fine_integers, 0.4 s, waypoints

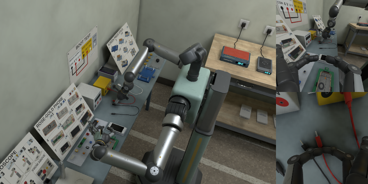R 548 -52 5, 36 -6 -93, -12 -99 1, 0, tips 0 -7 127, 23 102 130, 0 7 131, -23 103 129. L 451 343 190, 23 -95 -21, -97 -23 -2, 16, tips 0 18 129, 23 -102 129, 0 -16 131, -23 -102 129. Base. Camera -1 1288 1473, 21 -70 -68, -93 -36 9
54756,-5231,538,30475,-1784,5734,0,0,-693,12683,2303,10186,12976,0,666,13101,-2303,10281,12868,45079,34344,19021,15479,-12380,12680,1580,0,1797,12900,2303,-10238,12924,0,-1553,13056,-2303,-10238,12925,0,0,0

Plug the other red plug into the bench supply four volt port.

54598,-5210,-73,30412,-1751,5583,0,0,-364,12567,2303,9198,13796,0,-375,12481,-2303,9608,13424,45121,34371,19007,15482,-12388,12682,1574,0,1798,12882,2303,-10289,12961,0,-1580,13070,-2303,-10289,12961,-2,3,2
